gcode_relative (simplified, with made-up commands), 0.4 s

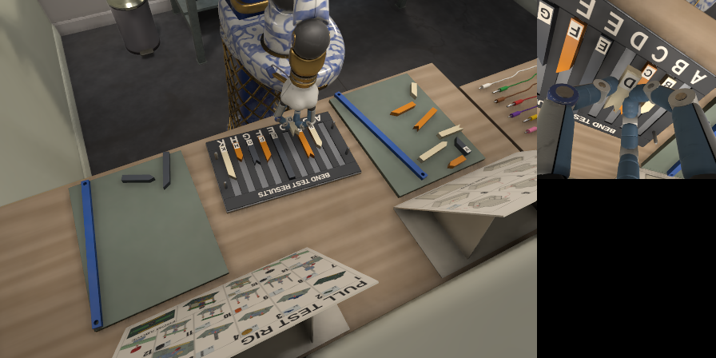R 372 -134 80, 0 -4 -100, 10 99 -4, 9, tips 0 -18 146, 6 8 141, -5 8 142. Base. Camera 839 -447 751, -44 23 -87, 43 90 3

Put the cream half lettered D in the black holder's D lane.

G91 G1 X-0.2 Y-3.8 Z-30.3 A-0.4 B0.3 C-0.5 S0.0
